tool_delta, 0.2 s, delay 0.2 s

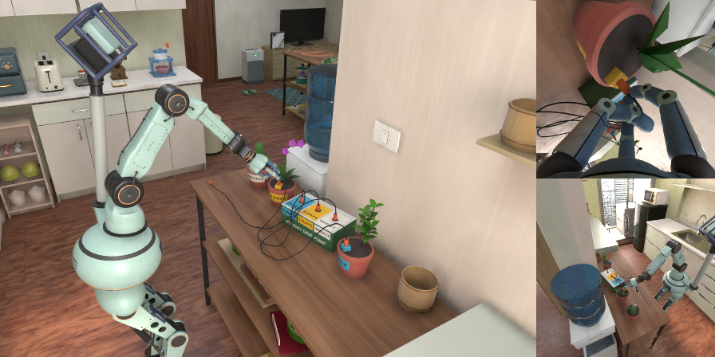R 46 867 1574, 73 68 0, 68 -73 -3, 21, tips 0 28 102, 9 10 145, -9 10 145. Base. Camera 1017, 1 48 88, 100 -1 0

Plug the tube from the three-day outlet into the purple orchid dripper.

R499508499502499500480t500500498i491489494m508491495 B500500500
